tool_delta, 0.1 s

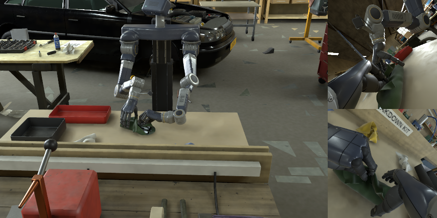R -199 885 1702, 1 100 3, -45 3 -89, 92, tips 15 -7 124, 21 100 125, 4 100 125, -13 101 121, -27 97 106. L -139 873 1663, -72 69 4, 66 71 -25, 0, tips 13 -41 125, 25 -46 124, 6 -52 126, -10 -43 56, -22 -42 51. Base. Camera 1744, 0 43 90, 100 1 0

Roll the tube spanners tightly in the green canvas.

R499501506499500500501t500500500i500500500m500500500r500500500l499503498 L500500500t505469485i494511494m498516491r500500500l500500500 B500500500
